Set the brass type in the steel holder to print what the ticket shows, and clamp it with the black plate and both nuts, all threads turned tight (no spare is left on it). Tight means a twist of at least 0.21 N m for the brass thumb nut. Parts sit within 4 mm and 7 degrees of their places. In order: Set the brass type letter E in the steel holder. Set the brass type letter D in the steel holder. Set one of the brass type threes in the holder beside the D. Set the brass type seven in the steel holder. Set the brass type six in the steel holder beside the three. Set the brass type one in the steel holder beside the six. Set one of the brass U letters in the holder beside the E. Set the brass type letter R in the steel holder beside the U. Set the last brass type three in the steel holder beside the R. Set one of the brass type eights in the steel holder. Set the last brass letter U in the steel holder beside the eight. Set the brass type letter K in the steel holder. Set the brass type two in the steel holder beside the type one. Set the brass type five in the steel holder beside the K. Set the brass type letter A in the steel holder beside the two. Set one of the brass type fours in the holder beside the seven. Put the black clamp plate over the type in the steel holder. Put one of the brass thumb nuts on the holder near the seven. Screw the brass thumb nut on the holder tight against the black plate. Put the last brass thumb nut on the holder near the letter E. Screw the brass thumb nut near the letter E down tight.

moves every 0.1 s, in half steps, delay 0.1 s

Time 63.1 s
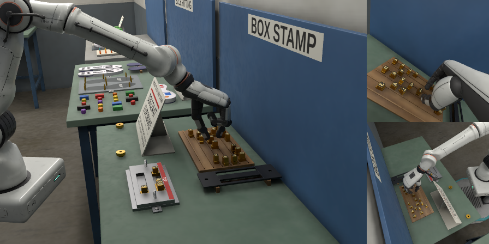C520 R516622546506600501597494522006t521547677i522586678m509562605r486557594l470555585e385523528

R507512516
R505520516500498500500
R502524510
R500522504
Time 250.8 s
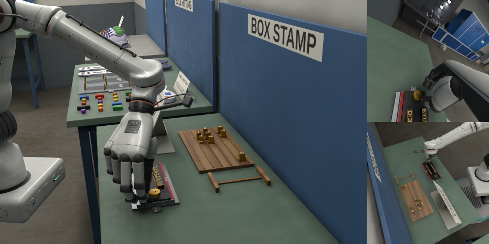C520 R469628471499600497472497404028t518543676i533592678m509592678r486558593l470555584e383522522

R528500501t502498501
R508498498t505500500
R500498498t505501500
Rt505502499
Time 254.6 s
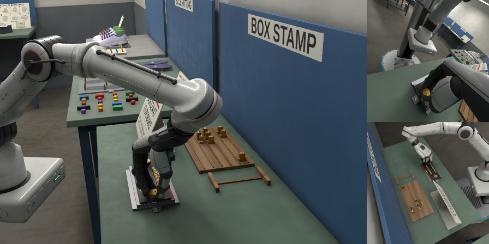C520 R474629472497600502434497575018t520544676i534582677m509585678r485560579l469559572e412548496

hold
R500498502500500498500
hold
Rt506529490i497486495r500501500
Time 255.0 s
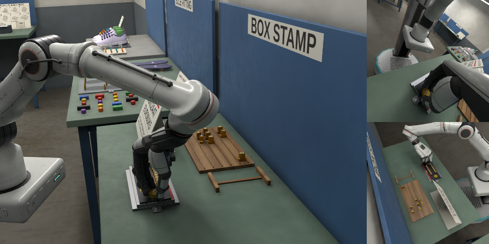C520 R474629472498600503436497576019t519544676i534582678m509586678r486561579l469559572e411548495

Rt504518495i498492497m499488495
Rt501503499i500499499m500498499r500500499
Rt500499500i500501500m500501500r500499500
Rt500498500i500501500m500501500
Rt500498500i499501500m500501500
Rt500498500i500502500m500502500
Rt500497500i500503500m500503500
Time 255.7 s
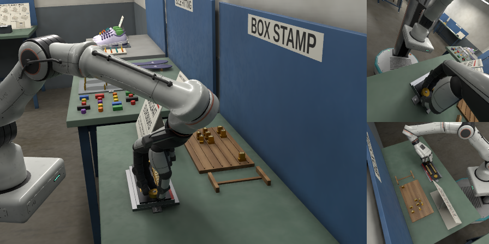C520 R475629473498600503436497576025t519541676i534586678m509588679r486560579l469559572e411547495

Rt500498500
Rt500501500
Rt501502500i500503500m500502499r500499502l500500503
R498496500500494500500r500498508l500498505
R498490500500478500500i500503500r500498507l501497509
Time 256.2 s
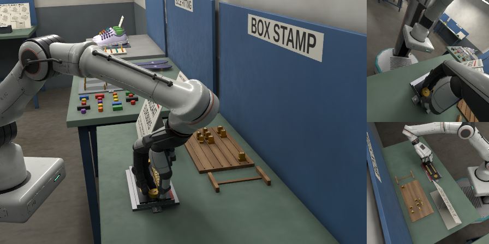C520 R475629473498600502435497576028t520541676i534589678m509591678r486559581l469559573e411548496

R498488500500458500500t501500501l501498504
R498488502500436500500r500500503l502497505
R500488502498420500500m500499500r500500503l501499504
R500492502498406502500l501499504
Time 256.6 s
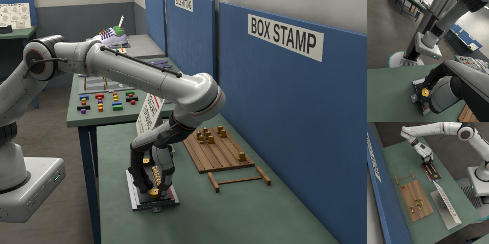C520 R475626472499600502412498547030t521541677i534591678m509592678r486558588l470555581e414547501

R498498502498398502500r500500503
R498504502498394502500r500500503l500500502
R498508502498398502500r500500503
R500510502498418500500
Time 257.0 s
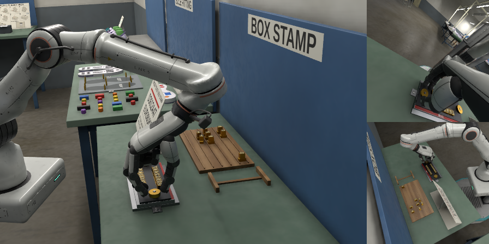C520 R475627472498600501403498474029t521541677i534591678m509591678r486558592l470555584e409539512

R500510502498440500500t501503500i500498500m500497500
R500506502498468500500t501506500i500495500m500495500
R500500502498488500500m500495500
Rt500501500i500495500m500499500
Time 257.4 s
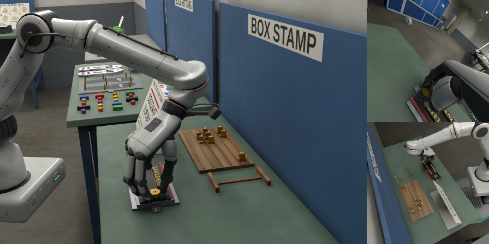C520 R475628473498600499420498440023t522544677i534588678m509589678r486558593l470555585e404534516

Ri500495500
Rt500508498i499497499m500496498l501501499
Rt502520494i498493497m499490496r500500497l501501497
Rt503532489i497488495m499485494r500500496l501501496
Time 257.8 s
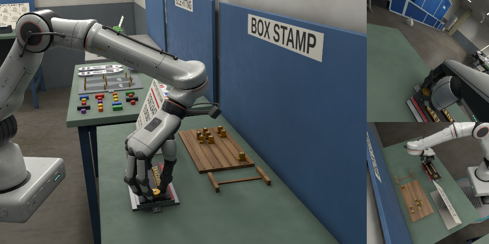C520 R475629473498600499420497440020t521545677i534586678m509588678r486558593l470556584e404534516

Rr500500496
Rt502524492i498490496m500488495r500500496l501501496
R496500498500504500500t502526491i498488496m500487495r500500496
R496500498500518500500t503530489i498487495m499486494r500501496l501501497
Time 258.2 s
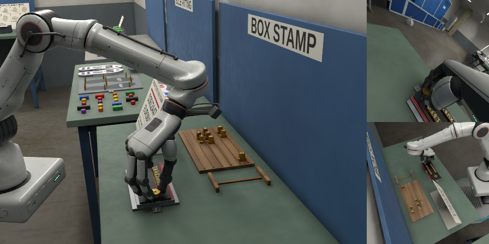C520 R475629473498600499419497441018t521547676i534585677m509587678r486558587l470557579e404534516

R496500498500538500500t503531488i497486495m499485493r500501496l500501497
R496500498500562500500r500501496l500500497
R494498500500582502500t506531489m500485494r499501496l500501497
R494498502500588502500t510531489i497488496r499501497l500501497
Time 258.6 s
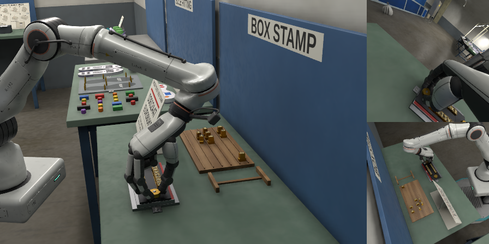C520 R475629472497600499402497479017t515547676i534583677m509587678r486558582l470558575e411541511

R494498504502588500500
R494498506502572498500t516532489m499483493r500502498l500501498
R496498504502554500500
R498498506502532500500t518532488
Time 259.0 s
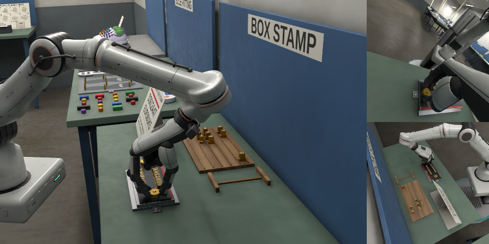C520 R475629472497600500405497530017t512547676i534583677m510587678r486560580l469559572e415548503

hold
Rt519533489r499501499
Rt520533488
Rt515525493i498491497m498488495
Rt505509498i499497499m499496498r501500500
Rt499500500i500501500m500501500
Rt500499500i500501500
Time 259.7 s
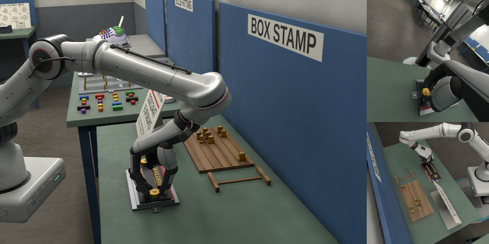C520 R475629472497600501406497534019t513546676i534584677m509587678r486561579l469559572e415548502

Rt500498500i500502500m501502500
Rt501498500i500502500m500502500
Rt502496500i500505500m500505500r499499502l500499502
Rt506496500i500505500m499503500
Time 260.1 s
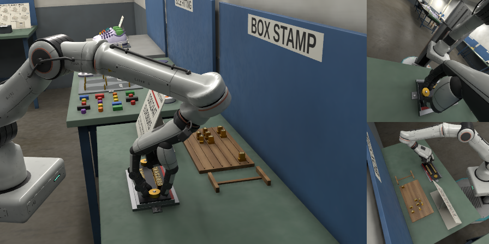C520 R475629472497600501406497535025t513543676i534588677m510591678r486561580l469559572e415548502

Rt509496501r499497509l501497507
Rt509498501r500498506l501498504
R498498500t508499501l501498508
R498490500t504500500r500500503
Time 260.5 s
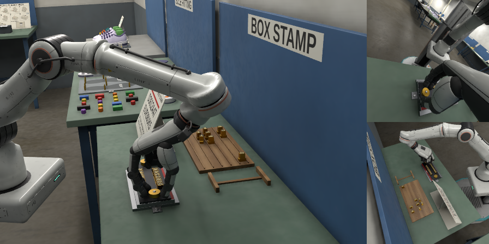C520 R475628472497600501406497535032t523539677i534592677m509592678r486558587l469556579e415548502

R498482500t501501500l501499506
R496468504500496500500t497502500r500500503l501500503
R492460508500488500500r500500503
R483456517500472498500r500500503
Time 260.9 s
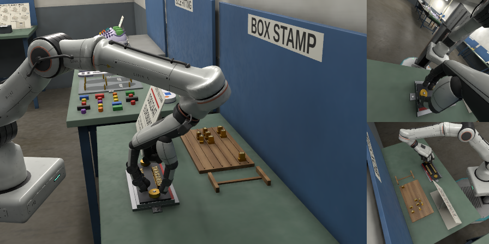C520 R474622473497600501405497531030t522541677i534592677m509592678r486558591l470556584e413546503

R475460527500458498500t499497500i500503501m500503500
R469464533500448500500t499491500i500509501m500508500r500499502
R465464539500440500500t500486500i500514501m500513500
R465464539500438500500t500484500i500517500m500516500
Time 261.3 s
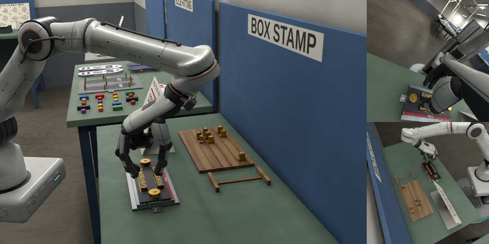C520 R468615480499600501400499495046t521533677i534600679m509600678r486557594l470556585e404535512

R465464539500438500500t500488500m500512500
R465466537500440500500
R465468539498440500500
R467472539498442500500
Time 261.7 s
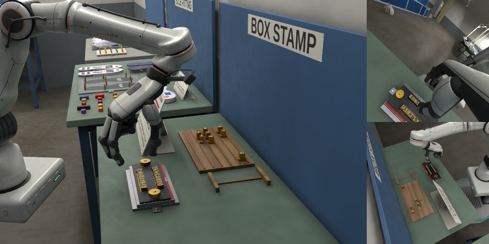C520 R461607488500600501413500450070t521521677i534612678m509612678r486557594l470556585e387524522

R471478533500448500500
R477486523500462500500
R486490516500476500500
hold
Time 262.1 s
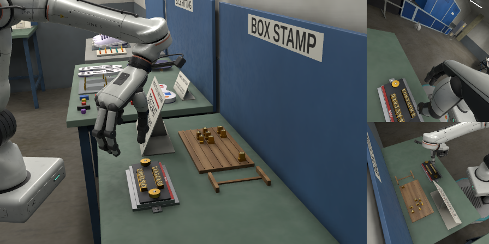C520 R457604493501600500431500427070t521521677i534612678m509612678r486557594l470556585e376519525

R496498502
hold
R498498498500500500500
hold
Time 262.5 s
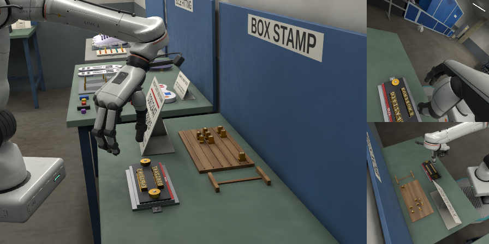C520 R456604493500600500433500425070t521521677i534612678m509612678r486557594l470556585e374519526

hold
hold
hold
hold
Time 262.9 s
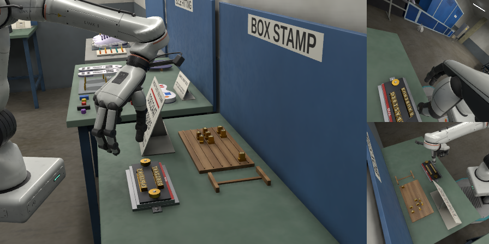C520 R456604493500600500433500425070t521521677i534612678m509612678r486557594l470556585e374519526

hold
hold
hold
hold
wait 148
done
